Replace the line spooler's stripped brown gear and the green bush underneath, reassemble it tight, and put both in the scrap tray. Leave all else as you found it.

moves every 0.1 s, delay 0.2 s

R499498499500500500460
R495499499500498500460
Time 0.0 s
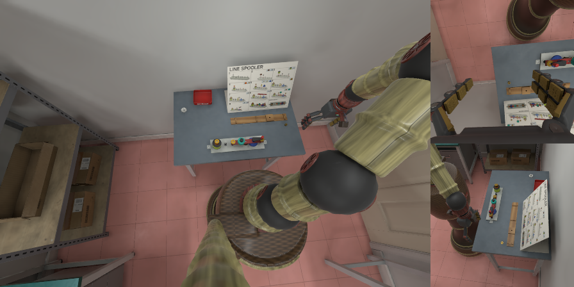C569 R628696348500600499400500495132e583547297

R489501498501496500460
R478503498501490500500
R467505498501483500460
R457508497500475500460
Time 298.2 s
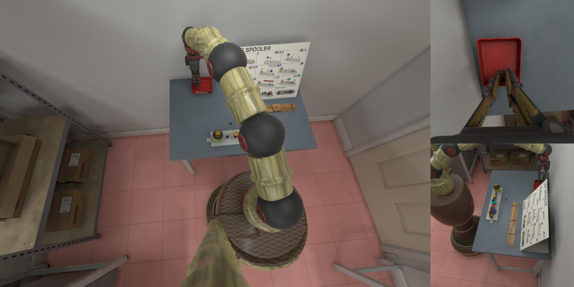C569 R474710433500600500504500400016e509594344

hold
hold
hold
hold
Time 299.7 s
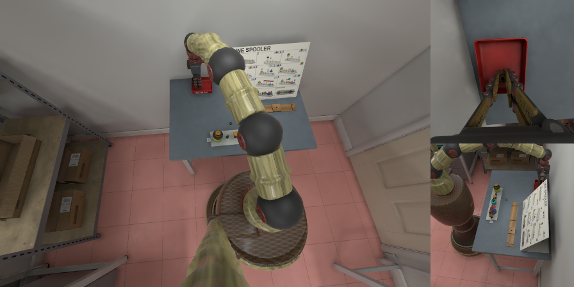C569 R475718434500600499503499400016e509600347

hold
hold
hold
hold
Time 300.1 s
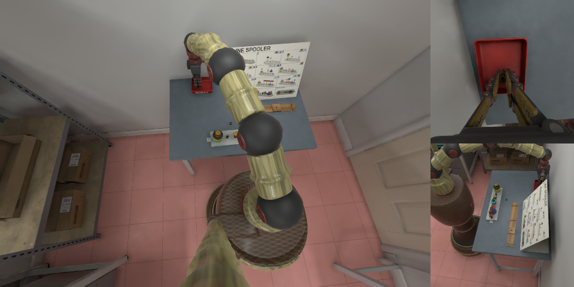C569 R475718434500600499503499400016e509600347

hold
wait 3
R501492498
R502484498500500500503
R505476494
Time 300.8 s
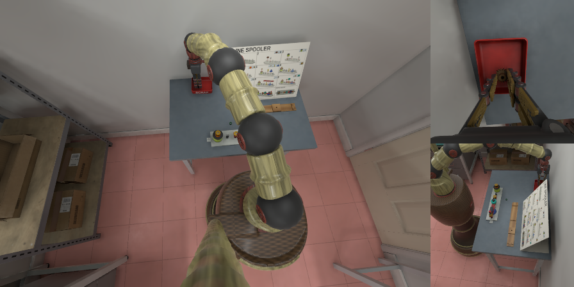C569 R475718434500600499503499400025e508600347

R509475488
R514481481
R519491474
R525498467
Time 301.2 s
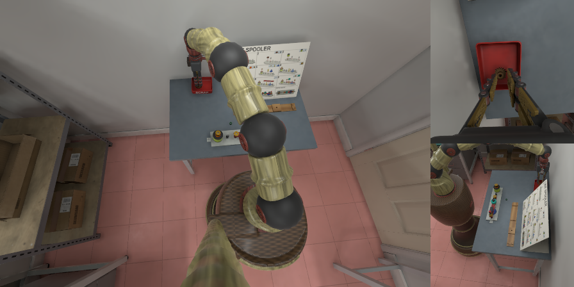C569 R476710432500600500503500400025e510592344

R530500461500500500500
R534501457
R535501455
R534501454
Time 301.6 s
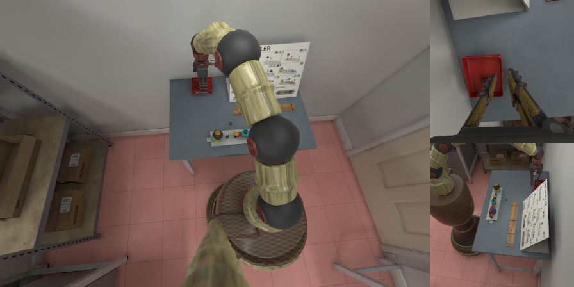C569 R486709419500600500503500400028e515579336

R534502454
R534502455
R534502455
R533501456
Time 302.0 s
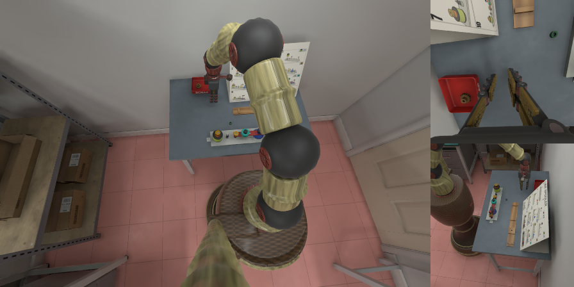C569 R500710400500600501504501400028e522567327

R531501458
R528501464
R523501470
R519503475
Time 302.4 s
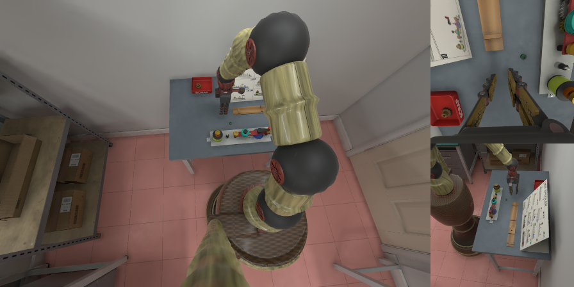C569 R514712381500600500504500400028e529559318

R516504480
R511506486
R506506493
R502504497
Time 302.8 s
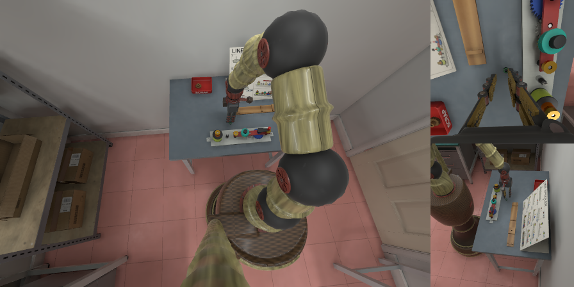C569 R522713370500600500504500400028e533556314

hold
hold
hold
R501502499
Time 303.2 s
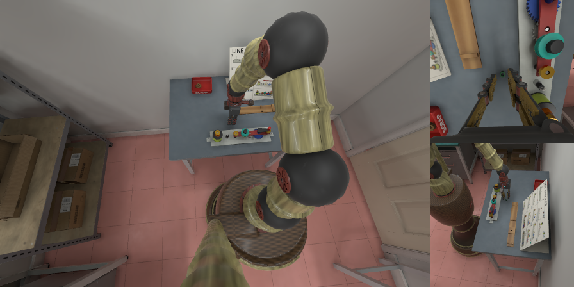C569 R523716369500600500504500400028e534557315

R501506499
R501511498
R501512499
R501509499
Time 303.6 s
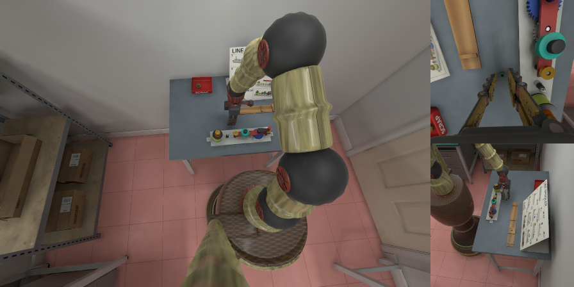C569 R523717369500600500504500400028e533558316

R501505499
hold
hold
R500498500500500500481
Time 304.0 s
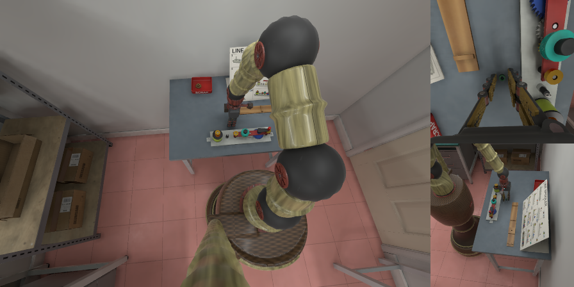C569 R523722368500600499504499400028e533561318

hold
hold
hold
hold
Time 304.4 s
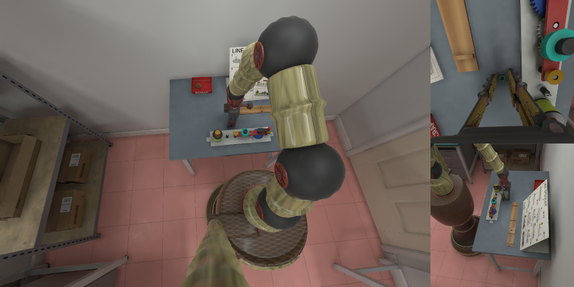C569 R523722368500600499504499400028e533561319

hold
hold
hold
hold
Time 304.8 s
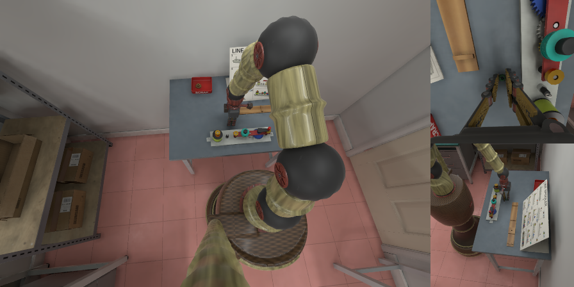C569 R523722368500600499504499400015e533561319

hold
hold
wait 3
R501493499
R500486501
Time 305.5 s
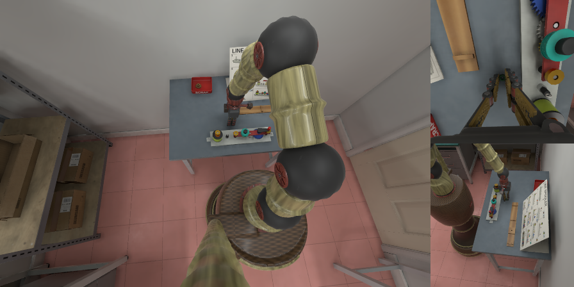C569 R523722368500600499504499400014e533561319

R495480506
R489480511
R484485518
R479492524
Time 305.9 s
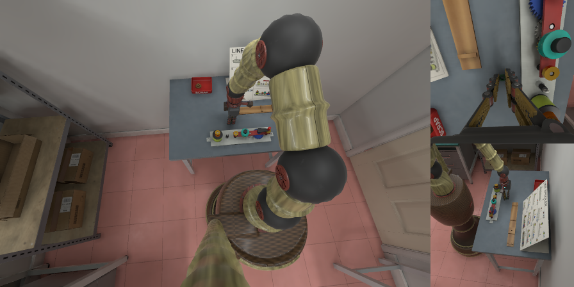C569 R522717370500600500504500400014e533558316

R473496531
R469496536
R467495537
R468495538
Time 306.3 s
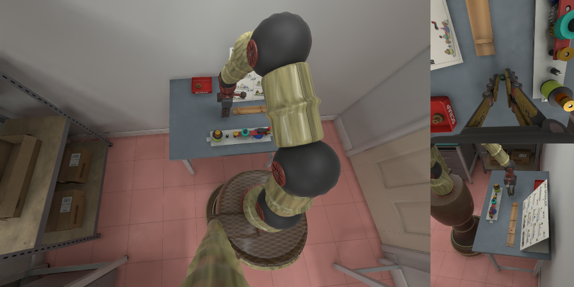C569 R513713380501600499504499400014e528560320

R470494539
R473494542
R479495545
R484495547
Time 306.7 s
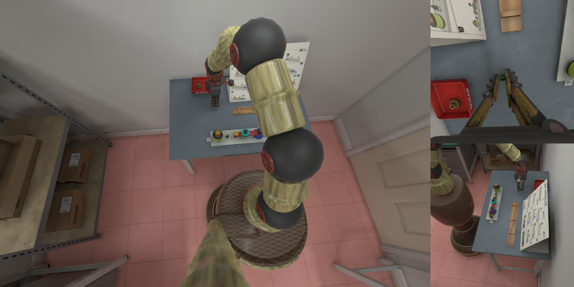C569 R499712397501600499504499400014e521567327

R488495546
R490495542
R492495535
R494496529
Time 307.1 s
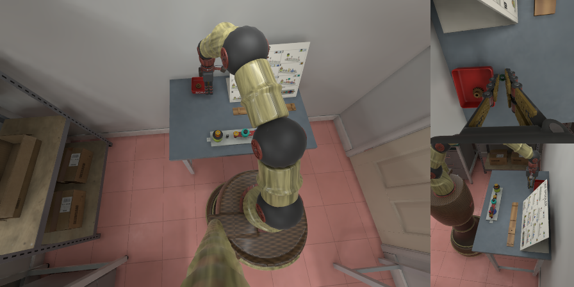C569 R491711417501600498504498400014e517578337

R495499524
R496501520501499501500
R497504513
R499505506
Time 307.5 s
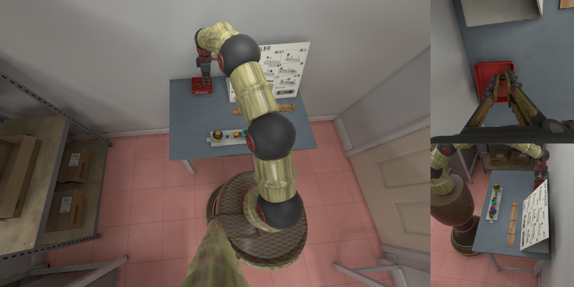C569 R488710431501600499503499400014e516588344

hold
R501498499
hold
hold
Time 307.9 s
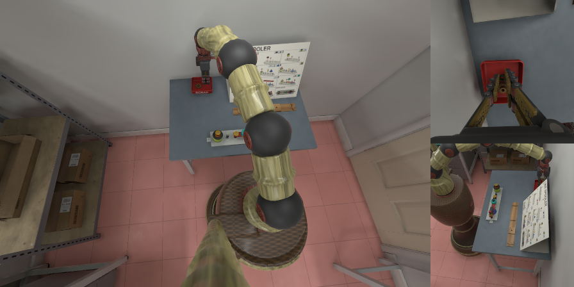C569 R487713435500600499504499400014e515593346

R501503499
R502508499
R502513499
R503515499
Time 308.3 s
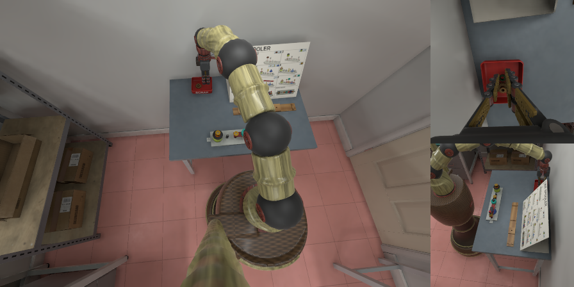C569 R487713435500600500504500400014e515593346

R503513498
R502507498
R501501498
R501499498500500500510
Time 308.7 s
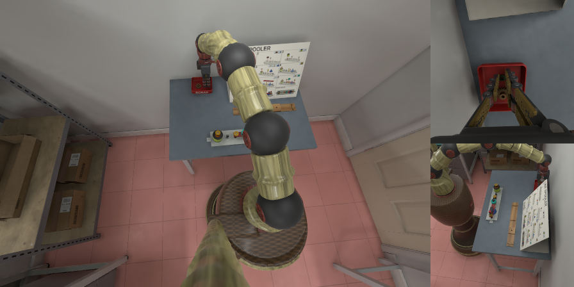C569 R488720435500600499504499400014e515597347

R501498499500500500509
hold
hold
hold
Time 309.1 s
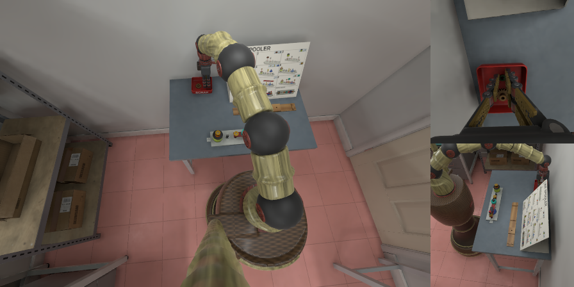C569 R488721435500600499504499400014e515597348

hold
hold
hold
R501493499
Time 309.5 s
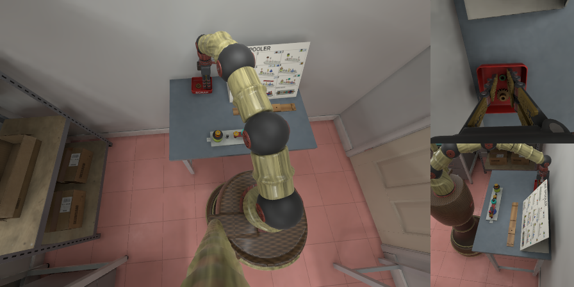C569 R488721435500600499504499400023e515597348

R501486499
R501475499
R501467498
R501463494
R502465489500500500540
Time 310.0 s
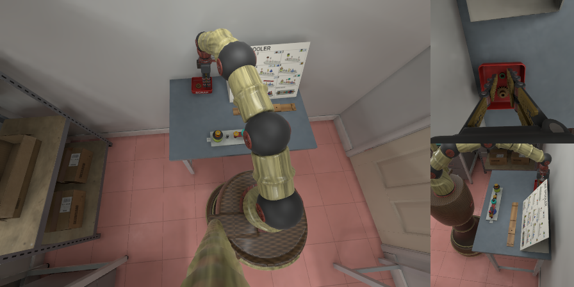C569 R488716434500600499504499400023e516594346

R503469481500500500540
R504473473500500500540
R504475465499500500540
R505475461499500500540
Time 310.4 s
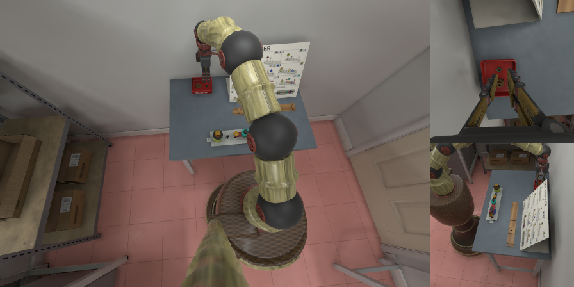C569 R488702430500600500504500400023e517582341

R505477463499500500540
R505479467499500500537
R504483473
R503487479
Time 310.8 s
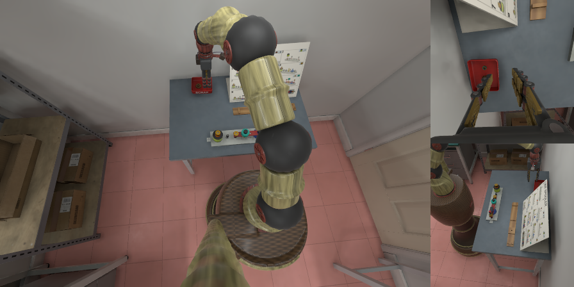C569 R490692415500600500504500400052e519567329

R502491485
R501493491
R501496495
hold
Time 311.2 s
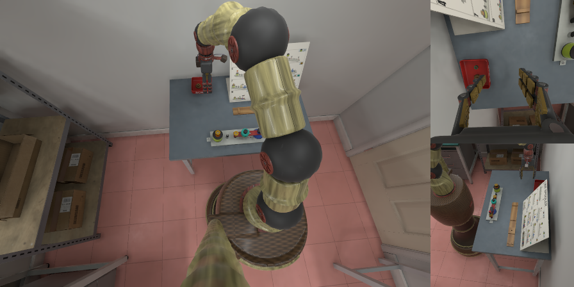C569 R490686406500600500504500400080e521560323

hold
hold
hold
hold
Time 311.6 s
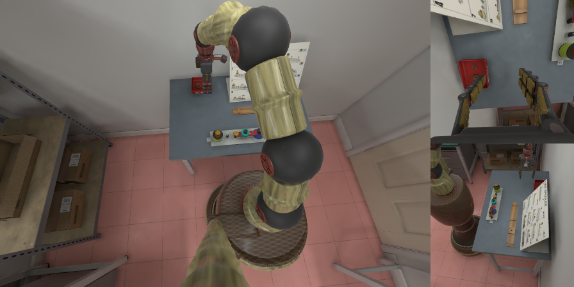C569 R490686405500600499504499400080e521559322

hold
hold
hold
hold
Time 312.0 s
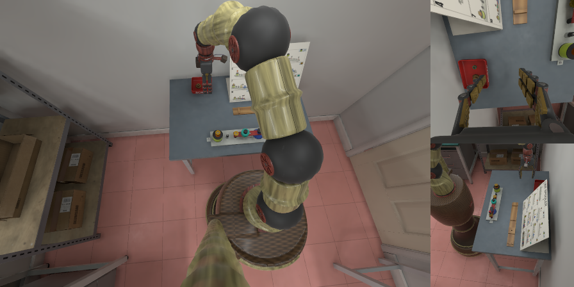C569 R490686405500600499504499400080e521559322

hold
hold
hold
hold
